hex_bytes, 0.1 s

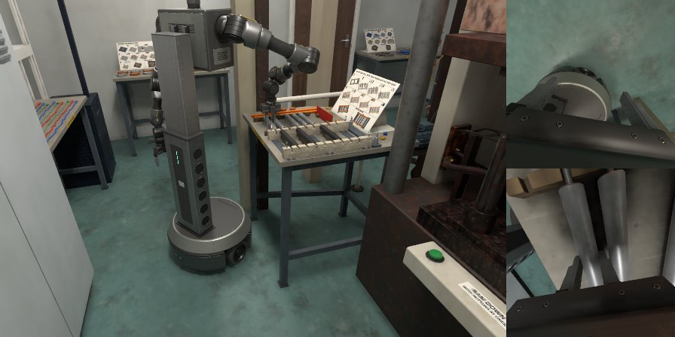R 87 665 1763, 0 100 -1, 96 0 27, 29. L -631 987 1938, 0 100 0, 49 0 87, 110. Base. Camera 1549, -1 48 88, 100 2 0

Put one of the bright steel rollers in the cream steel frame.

8008007E6800800800D36800800800800800800000800800800
